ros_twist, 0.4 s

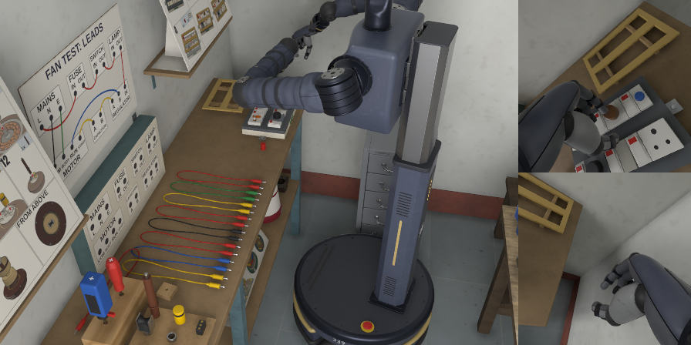R 464 -447 912, 1 0 -100, 100 -7 1, 12, tips 15 28 125, 15 66 125, 6 44 74, -10 40 66, -21 39 60. L 467 -150 884, -12 -3 -99, -97 -21 12, 22, tips 15 -21 125, 15 -73 126, 6 -43 74, -10 -40 66, -21 -39 59. Base. Camera -339 1420 1947, 37 -69 -63, -89 -45 -3

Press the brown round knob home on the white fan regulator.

right_twist: {linear: {x: 0.000, y: 0.000, z: 0.000}, angular: {x: 0.00, y: 0.00, z: 0.00}}
right_gripper: {position: 0.012}
right_thumb: {thumb_x: 0.000, thumb_y: 0.000, thumb_z: 0.000}
right_index: {index_x: 0.000, index_y: 0.000, index_z: 0.000}
right_middle: {middle_x: 0.000, middle_y: 0.000, middle_z: 0.000}
right_ring: {ring_x: 0.000, ring_y: 0.000, ring_z: 0.000}
right_little: {little_x: 0.000, little_y: 0.000, little_z: 0.000}
left_twist: {linear: {x: -0.002, y: 0.004, z: -0.050}, angular: {x: 0.00, y: 0.03, z: 0.00}}
left_gripper: {position: 0.022}
left_thumb: {thumb_x: 0.000, thumb_y: 0.000, thumb_z: 0.000}
left_index: {index_x: 0.000, index_y: 0.000, index_z: 0.000}
left_middle: {middle_x: 0.000, middle_y: 0.000, middle_z: 0.000}
left_ring: {ring_x: 0.000, ring_y: 0.000, ring_z: 0.000}
left_little: {little_x: 0.000, little_y: 0.000, little_z: 0.000}
cmd_vel: {linear: {x: 0.000, y: 0.000}, angular: {z: 0.000}}
